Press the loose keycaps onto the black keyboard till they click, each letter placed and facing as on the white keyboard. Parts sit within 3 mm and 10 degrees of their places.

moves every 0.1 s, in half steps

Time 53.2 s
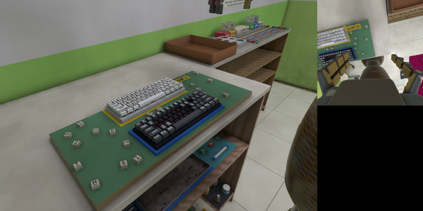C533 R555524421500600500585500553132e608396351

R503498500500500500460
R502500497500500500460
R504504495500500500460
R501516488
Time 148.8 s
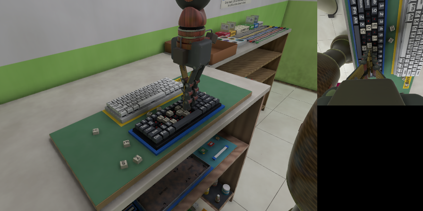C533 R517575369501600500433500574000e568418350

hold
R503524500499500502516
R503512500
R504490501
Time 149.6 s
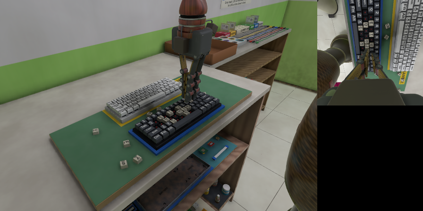C533 R517570375500600500433500574014e573414351

R505494591502494501500
R507498602500494500500
R508496603501494498500
R508496603503494500500
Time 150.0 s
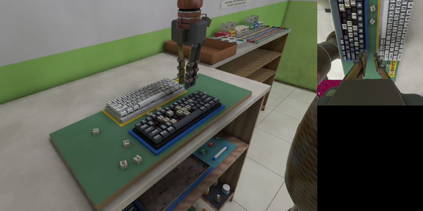C533 R518569396500600499429501571022e573417361

R508496603
R508496603502496501500
R508498600502494501500
R506504593503494500500
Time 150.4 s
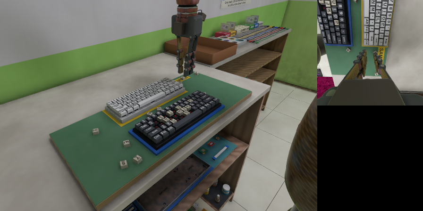C533 R519569419500600499427500568022e573422373

R506512581503496500500
R505530555503496500500
R504540531
R503534512
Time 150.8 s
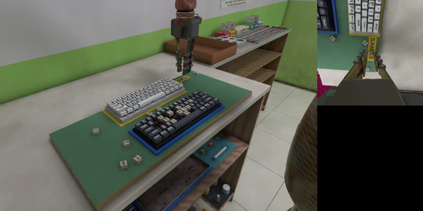C533 R520576432500600499425501566022e571429382

R503522502
R501514498
R502510497
R503506500
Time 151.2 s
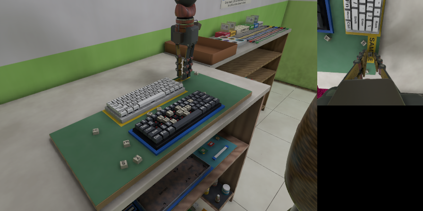C533 R520580432500600500425500566022e570431383

R503502500
hold
hold
hold
R503498500500500500491
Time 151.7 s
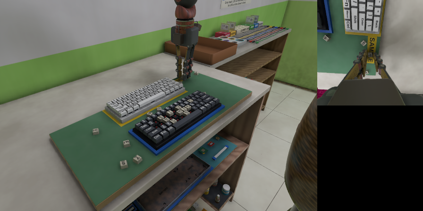C533 R520581432500600500425500566022e569432383

hold
hold
hold
R501496498
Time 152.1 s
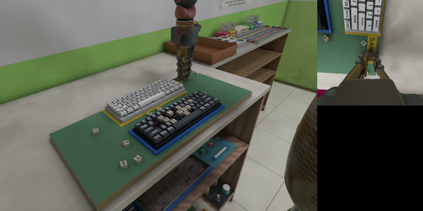C533 R520581432500600500425500566014e569432383

Re491498511
hold
hold
hold
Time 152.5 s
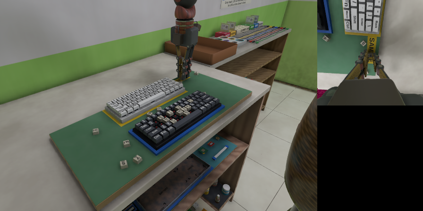C533 R520581432500600500425500566014e569431384

hold
R504488498
R501476496
R497456485
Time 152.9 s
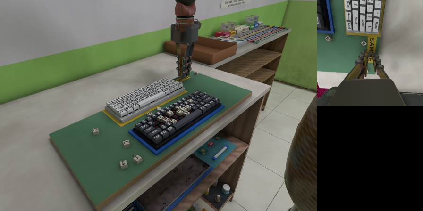C533 R520579432500600500425500566014e570430383

R492442465500502500500
R484450439
R476470417500504500500
R470486405
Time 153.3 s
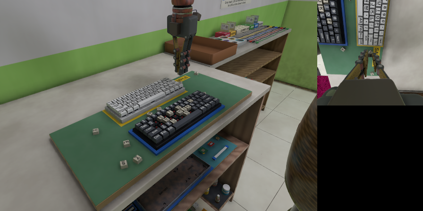C533 R515569417500600501427499568014e571422373

R468494401497504500500
R468498399497506500500
R468496399
R468496399499504502500
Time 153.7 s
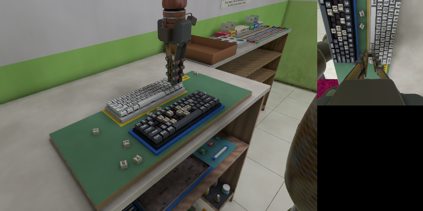C533 R508569398500600501428500570014e567420362

R469498400499504502500
R469498400497504500500
R468496399497504500500
R468496399499504502500
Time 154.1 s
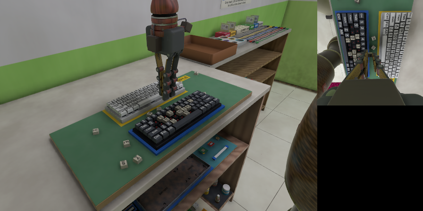C533 R501569376500600501431500572014e564419351

R469498400499504502500
R474498413497504500500
R479498433497504500500
R488506457
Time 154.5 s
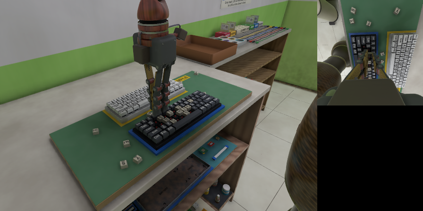C533 R494570356500600501433500574014e561419342

R496512479
R499514494
R500510500
R503508500
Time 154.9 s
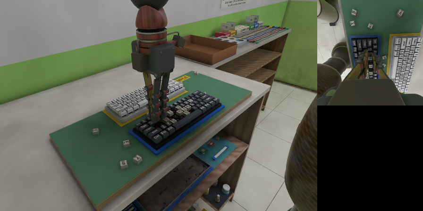C533 R493573354500600500433500574014e558421341

R503508500
R503506500
R503504500
hold
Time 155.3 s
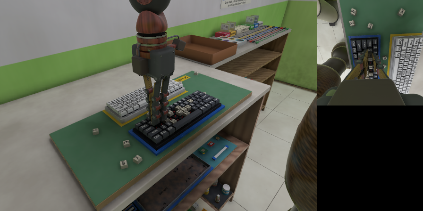C533 R493575354500600500433500574014e557422341

hold
R503498500500500500503
hold
hold
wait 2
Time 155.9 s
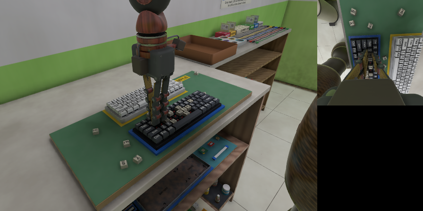C533 R493575354500600500433500574017e557422342

R504498498
hold
hold
hold
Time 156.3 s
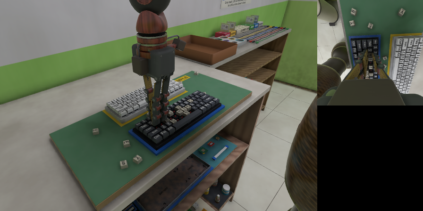C533 R493575354500600500433500574017e557422341

R503494500500500500483
R503492500
R501492498
R501496498
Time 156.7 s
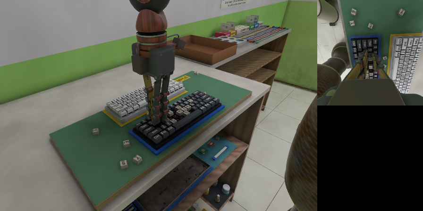C533 R493574354500600500433500574014e558422341

hold
hold
hold
hold
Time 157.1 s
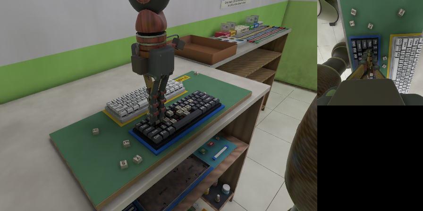C533 R493574354500600500433500574000e557422341

hold
hold
R501508498
R503518500
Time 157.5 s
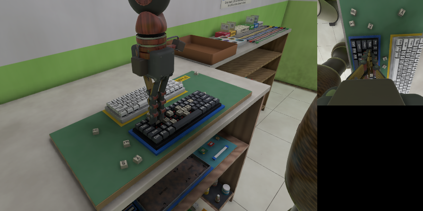C533 R493575354500600500433500574000e557422341

R503522500
R503530500
R503532500
hold
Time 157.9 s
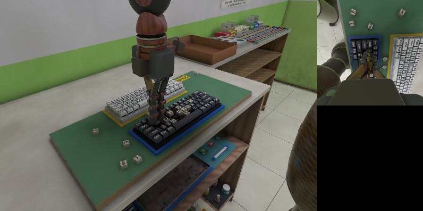C533 R493575354500600499433500574000e556423342

hold
R503524500503500500516
R503512500
R502490497
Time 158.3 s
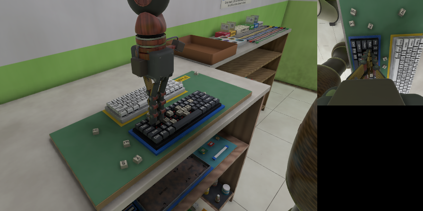C533 R493575354501600500433501574000e556423342

R502466491
R497458475500496503500
R490466454500492503500
R480484428500488500500
